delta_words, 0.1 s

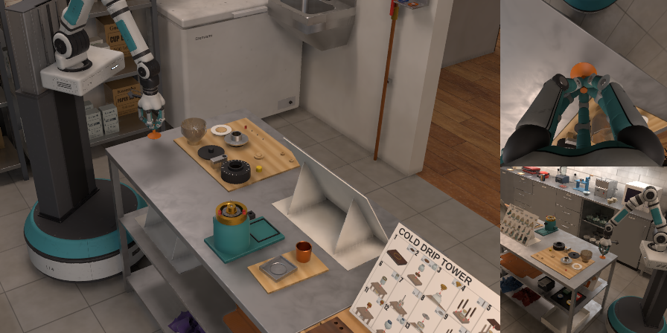R -380 1283 2296, 0 100 0, 99 0 17, 6, tips 0 -11 146, 11 -4 146, 7 9 147, -6 9 146, -10 -3 147. Base. Camera 2146, 1 54 84, 100 -1 0

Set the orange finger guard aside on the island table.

R left 15 down 14 near 19 tipaway 0 close 6t500510494i485506490m490489490r506485491l515503491 B500500500
